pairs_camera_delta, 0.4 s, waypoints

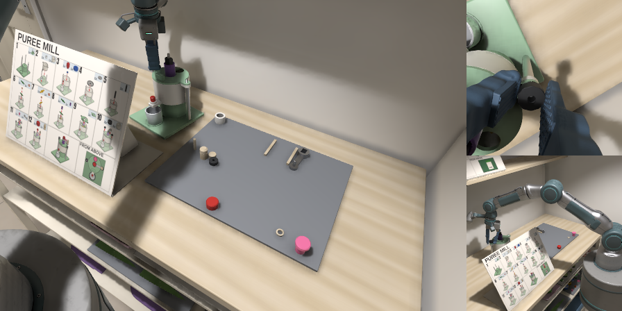R -251 -299 873, -9 61 79, -20 -78 59, 25. Base. Camera 546, 6 -73 -68

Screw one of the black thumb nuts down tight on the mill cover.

position x=+0 y=+0 z=+0 rotation rx=-0.2 ry=+0.0 rz=-0.1 grip=+10 | base forward=+0 left=+0 turn_left=+0.0
